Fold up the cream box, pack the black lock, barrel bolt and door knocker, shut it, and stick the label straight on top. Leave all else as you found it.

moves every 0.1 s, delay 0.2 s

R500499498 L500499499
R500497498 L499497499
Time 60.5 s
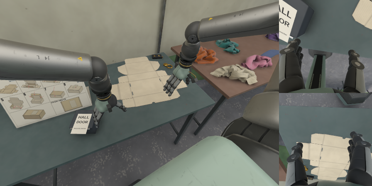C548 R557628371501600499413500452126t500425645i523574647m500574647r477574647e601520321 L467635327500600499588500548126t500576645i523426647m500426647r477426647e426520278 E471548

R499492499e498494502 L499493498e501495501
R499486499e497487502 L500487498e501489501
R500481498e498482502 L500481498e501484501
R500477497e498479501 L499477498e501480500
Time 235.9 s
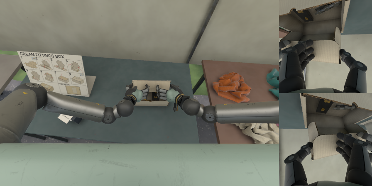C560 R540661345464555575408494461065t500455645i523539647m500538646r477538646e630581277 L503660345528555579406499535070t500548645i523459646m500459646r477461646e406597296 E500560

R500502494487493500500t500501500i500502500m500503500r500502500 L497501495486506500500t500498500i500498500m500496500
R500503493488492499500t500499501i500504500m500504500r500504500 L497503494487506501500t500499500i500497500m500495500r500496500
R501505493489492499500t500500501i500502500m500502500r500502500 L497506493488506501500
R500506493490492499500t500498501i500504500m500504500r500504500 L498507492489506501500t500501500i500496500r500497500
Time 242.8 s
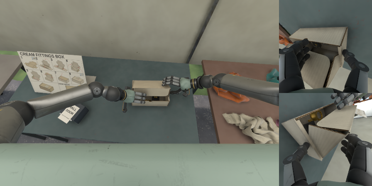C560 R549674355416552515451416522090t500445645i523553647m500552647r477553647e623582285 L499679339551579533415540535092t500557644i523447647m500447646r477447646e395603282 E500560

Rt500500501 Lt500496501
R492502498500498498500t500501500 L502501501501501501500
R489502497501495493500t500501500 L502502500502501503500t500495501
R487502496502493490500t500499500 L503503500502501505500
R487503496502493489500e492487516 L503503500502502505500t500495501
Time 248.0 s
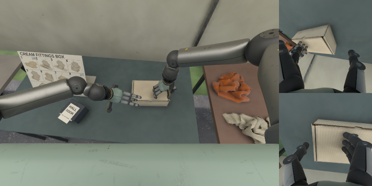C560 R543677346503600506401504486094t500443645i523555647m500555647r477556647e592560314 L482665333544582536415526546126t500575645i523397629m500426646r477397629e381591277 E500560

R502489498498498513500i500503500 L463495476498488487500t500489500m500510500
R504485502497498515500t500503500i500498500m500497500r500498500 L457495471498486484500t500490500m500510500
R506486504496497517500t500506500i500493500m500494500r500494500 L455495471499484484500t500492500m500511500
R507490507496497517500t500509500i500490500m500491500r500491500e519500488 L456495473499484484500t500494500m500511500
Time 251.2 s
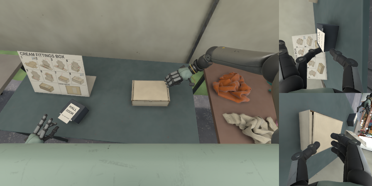C560 R552667357428567481435426483030t500475645i523523647m500523646r477523647e608569305 L380683292545534582483594470021t500520645i523398629m500481647r477401633e365586231 E500560

hold
L501499500
L504501506
L509504514r500496496
L511504518
L510502516
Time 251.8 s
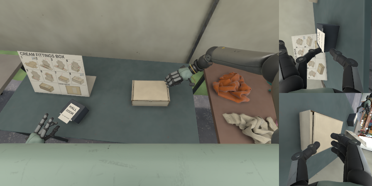C560 R552667357428567481435426483030t500475645i523523647m500523646r477523647e608569305 L381684294545534582483594470021t500520645i523397629m500481647r477402633e365586232 E500560

L509500514
L508499512r500496496
L505498508r500494494
hold
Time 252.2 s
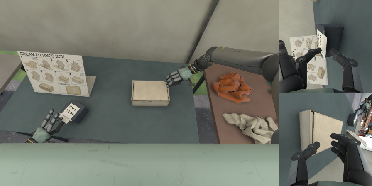C560 R552667357428567481435426483030t500475645i523523647m500523646r477523647e607569305 L385685302545534582483594470021t500520645i523397629m500481647r477402633e365587234 E500560

hold
L501499499t500499500m500501500r500496497
Lt500496500m500505500
Lt500495500
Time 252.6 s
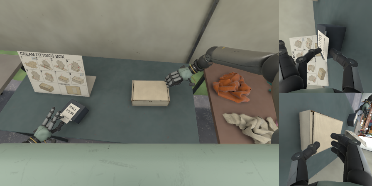C560 R552667357428567481435426483030t500475645i523523647m500523646r477523647e608569305 L386685303545534582483594470021t500520645i523397629m500481647r477401632e365586235 E500560

Lm500505500
Lt500495500m500505500
Lt500495500m500505500
Lm500506500
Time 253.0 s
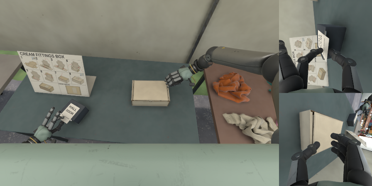C560 R552667357428567481435426483030t500475645i523523647m500523646r477523647e608569305 L386685303545534582483594470012t500516645i523397629m500486647r477398629e365586235 E500560

Lt500495500m500506500
Lt500495500m500506500
hold
Lt500495500m500501499
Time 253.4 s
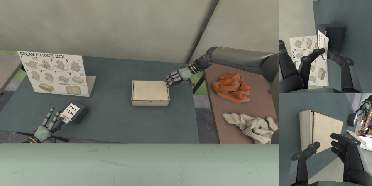C560 R552667357428567481435426483030t500475645i523523647m500523646r477523647e608569305 L386685303545534582483594470001t500511645i523397629m500493647r477398629e365586235 E500560

Lt500497498i500501501m500507496r500501501
Lt500494496i500505504m500514493r500504503
Lt500491495i500506505m500520490r500506505
Li500506505m500518491r500506505
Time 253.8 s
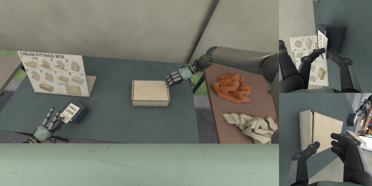C560 R552667357428567481435426483030t500475645i523523647m500523646r477523647e608569305 L386684303545534582483594470000t500509645i523398629m500493647r477398630e365586235 E500560

Li500506505m500517492r500506505
Li500506505r500506505
L500497498i500507505r500507505
L500492498i500507504
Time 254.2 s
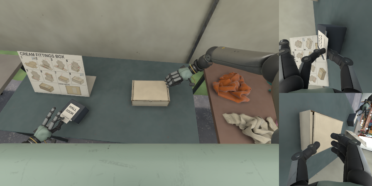C560 R552667357428567481435426483030t500475645i523523647m500523646r477523647e607569305 L386684303545534582483594471000t500509644i523405635m500494646r477405636e365586235 E500560

L500489497i500504503
L499488496i500505503r500503502
L498487494t500491496i500505503r500503502
L499485495i500502501
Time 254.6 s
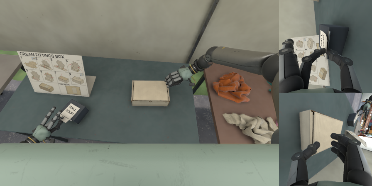C560 R552667357428567481435426483030t500475645i523523647m500523646r477523647e608569304 L386681303545534582483594470000t500508644i523412641m500495646r477411640e363582234 E500560

L499485496i500502501
L499484497
L499482496
L499479495i500502501
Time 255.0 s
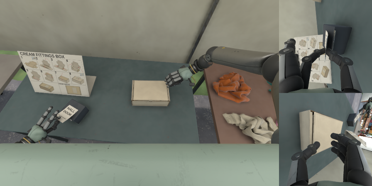C560 R552667357428567481435426483030t500475645i523523647m500523646r477523647e608569305 L385676301545534582483594470000t500508644i523415642m500495646r477414642e361577234 E500560

L499477495
L499476496
L499475496
L500475496
